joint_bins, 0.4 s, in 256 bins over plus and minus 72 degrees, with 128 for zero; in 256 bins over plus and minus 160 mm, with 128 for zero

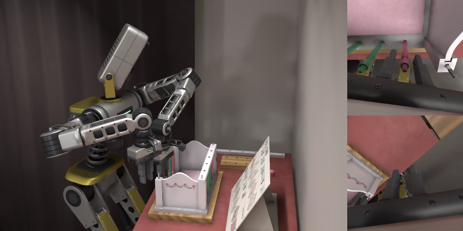R joints 119 68 -102 101 -76 102 -130, 411 -350 282, 0 1 -100, -28 -96 -1, 21. L joints 115 -3 -114 103 111 -62 95, 318 -68 141, 0 0 -100, 0 -100 0, 34. Torso joints 369. Base. Camera 1107 -1484 951, -43 84 -32, 89 45 -3

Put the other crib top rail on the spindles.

128 128 128 128 128 128 128 48 141 146 137 136 138 115 119 98 129 128 128 128
